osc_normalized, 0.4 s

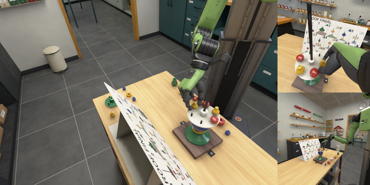R 523 -246 940, 29 29 -91, 71 -71 0, 16, tips 16 25 124, 16 68 125, 6 44 67, -10 42 59. Camera 975 -286 1403, -68 -28 -67, -31 95 -8

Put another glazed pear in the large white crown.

[-0.095, 0.065, 0.003, 0.002, 0.000, 0.048, 0.61, -0.006, -0.004, -0.001, 0.001, 0.008, -0.002, 0.000, 0.000, 0.000, 0.000, 0.000, 0.000]
